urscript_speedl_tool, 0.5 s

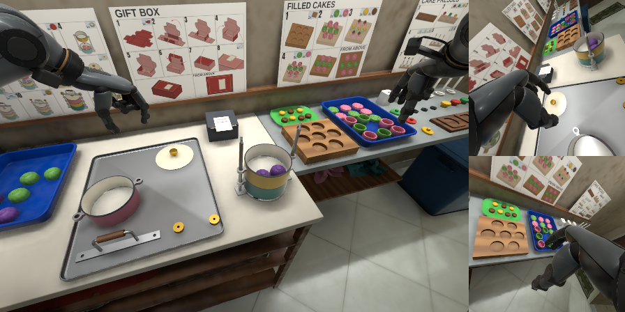R 411 251 442, 0 100 0, 40 0 92, 80, tips 17 -1 124, 28 95 125, 6 95 125, -13 40 67. L -248 266 397, -1 100 -1, -67 -2 -75, 30, tips 16 -14 124, 26 -78 125, 6 -43 75, -13 -40 67. Base. Head -7 43. Camera 512, 0 69 73, 100 0 0

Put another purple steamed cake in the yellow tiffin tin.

speedl(in_tool([0.000, 0.000, 0.000, 0.00, 0.00, 0.00]), a=5) # right
rq_move(42) # right
set_thumb([0.000, 0.000, 0.000]) # right
set_index([0.000, 0.000, 0.000]) # right
set_middle([0.000, 0.000, 0.000]) # right
set_ring([0.000, 0.000, 0.000]) # right
speedl(in_tool([-0.147, 0.137, 0.049, 0.02, -0.10, -0.70]), a=5) # left
rq_move(174) # left
set_thumb([0.000, 0.000, 0.000]) # left
set_index([0.000, 0.000, 0.000]) # left
set_middle([0.000, 0.000, 0.000]) # left
set_ring([0.000, 0.000, 0.000]) # left
set_base([0.000, 0.000, 0.000])
set_head([0.00, 0.00])
